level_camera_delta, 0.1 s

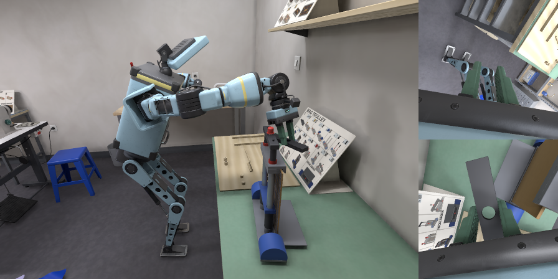R 268 342 724, 19 94 -29, -86 1 -51, 32. L -72 469 1704, 21 81 -54, 30 -58 -75, 23. Base. Camera 1403, -3 40 91, 100 7 0

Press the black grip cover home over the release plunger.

R491459477499523501470 L500500500
